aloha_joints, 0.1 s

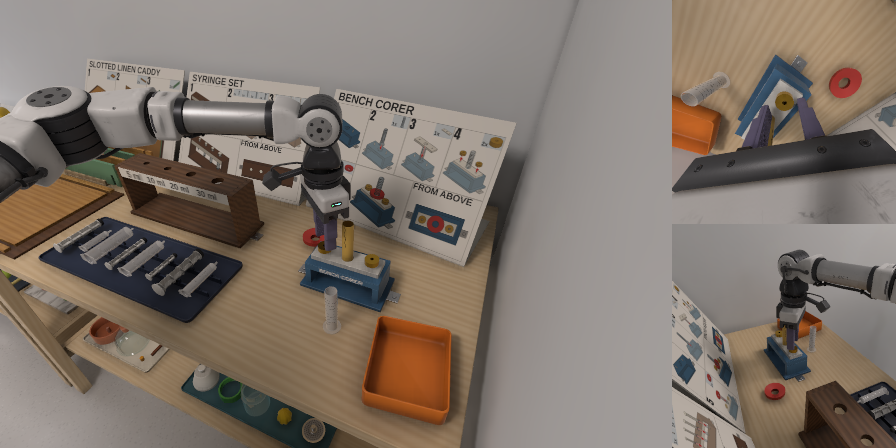R joints -11 100 94 82 80 87 156, 754 -291 106, 0 0 -100, 71 70 0, 37. Torso joints 659. Base. Camera 272 -501 529, 74 29 -60, 36 -93 -1
[-0.198, 1.746, 1.645, 1.423, 1.389, 1.519, 2.723, 0.34, 0.659, 0.000, 0.000, 0.000]

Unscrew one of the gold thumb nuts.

[-0.202, 1.740, 1.649, 1.428, 1.395, 1.509, 2.721, 0.34, 0.659, 0.000, 0.000, 0.000]
